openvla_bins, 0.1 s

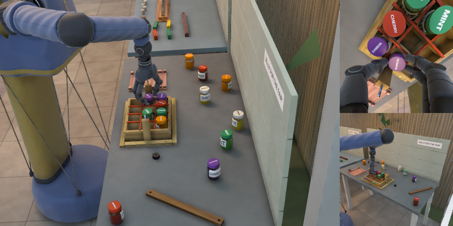R -99 -82 2031, 6 76 65, -79 43 -44, 43, tips 0 -34 176, 15 32 178, -15 33 178. Base. Camera 1185, -6 -82 -58

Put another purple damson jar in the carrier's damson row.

128 125 126 128 128 128 74 128 128 128 128 128 128 128 128 128 128 128 128
